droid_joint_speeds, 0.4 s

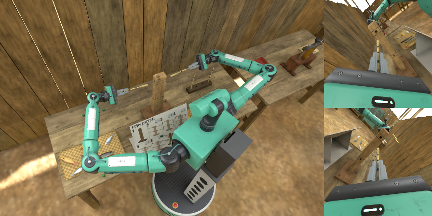R joints 39 101 -41 119 2 53 -145, 450 -333 377, 27 95 -13, 60 -6 80, 5. L joints 81 51 -73 92 -18 68 -123, 576 136 382, -27 -96 -13, -63 27 -72, 5. Torso joints 582. Base. Camera -125 609 1481, 35 -42 -84, -69 -72 8

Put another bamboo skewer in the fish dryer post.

[0.10, 0.02, -0.14, 0.18, 0.35, -0.13, -0.18, 1.00, -0.17, 0.06, 0.14, 0.12, 0.18, -0.09, -0.20, 1.00, 0.000, 0.000, 0.000, 0.000]
